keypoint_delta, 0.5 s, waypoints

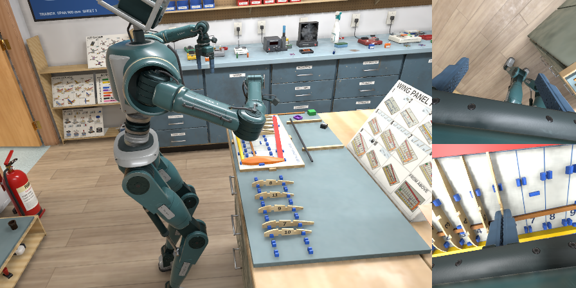R 122 579 1116, 0 100 0, 4 0 -100, 2. L -83 444 1608, 0 100 1, 59 1 -81, 110. Base. Camera 637, -3 49 87, 100 6 0

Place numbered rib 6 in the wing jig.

R500510499499499496499499505 B500500500
